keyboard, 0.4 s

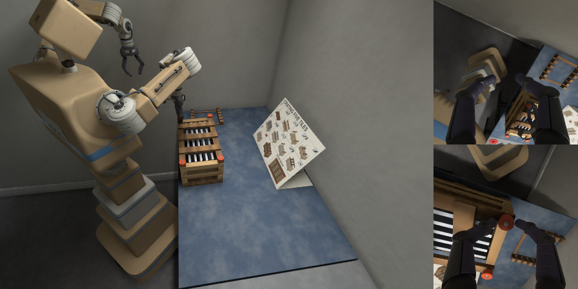R -196 649 931, -1 100 0, -42 0 91, 32, tips 0 -24 146, 0 25 146. L -453 471 1103, 0 100 0, 84 0 55, 34, tips 0 26 146, 0 -25 146. Base. Camera 821, 1 68 74, 100 -2 0

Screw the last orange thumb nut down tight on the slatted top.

R> r23 s1 z10 thumb 0 -7 0 index 0 6 0
